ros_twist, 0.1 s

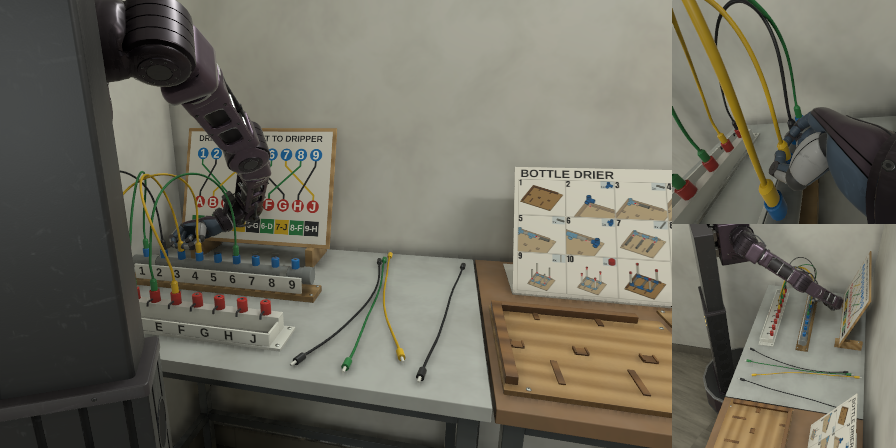R 429 -122 88, -68 50 -54, 55 83 7, 1, tips 17 30 90, 15 49 92, 6 38 53, -9 36 47, -18 35 42. Base. Camera -614 -226 420, 93 -25 -27, -27 -96 -1

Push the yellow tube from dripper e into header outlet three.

twist: {linear: {x: 0.007, y: 0.006, z: 0.031}, angular: {x: 0.00, y: 0.00, z: 0.00}}
gripper: {position: 0.000}
thumb: {thumb_x: 0.000, thumb_y: 0.000, thumb_z: 0.000}
index: {index_x: 0.000, index_y: 0.000, index_z: 0.000}
middle: {middle_x: 0.000, middle_y: 0.000, middle_z: 0.000}
ring: {ring_x: 0.000, ring_y: 0.000, ring_z: 0.000}
little: {little_x: 0.000, little_y: 0.000, little_z: 0.000}
cmd_vel: {linear: {x: 0.000, y: 0.000}, angular: {z: 0.00}}
